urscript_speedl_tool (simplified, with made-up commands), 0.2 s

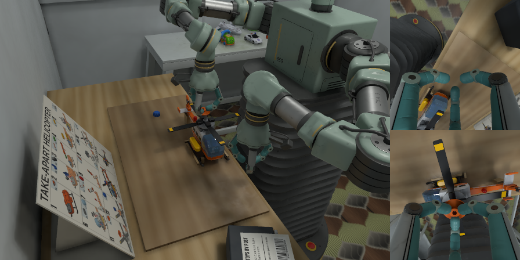R 34 522 835, 0 100 0, 34 0 94, 15, tips 0 -16 132, 13 7 132, -14 8 132. L 159 562 621, -1 100 0, -12 0 -99, 22, tips 0 19 133, 17 -10 132, -16 -9 133. Base. Camera 686, 1 58 81, 100 -2 0

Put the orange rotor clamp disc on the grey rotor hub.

right: speedl(in_tool([-0.016, 0.011, 0.015, 0.01, -0.01, -0.01]), a=5)
right: rq_move(254)
right: set_thumb([0.000, 0.000, 0.000])
right: set_index([0.000, 0.000, 0.000])
right: set_middle([0.000, 0.000, 0.000])
left: speedl(in_tool([0.000, 0.000, 0.000, 0.00, 0.00, 0.00]), a=5)
left: rq_move(215)
left: set_thumb([0.000, 0.000, 0.000])
left: set_index([0.000, 0.000, 0.000])
left: set_middle([0.000, 0.000, 0.000])
set_base([0.000, 0.000, 0.00])
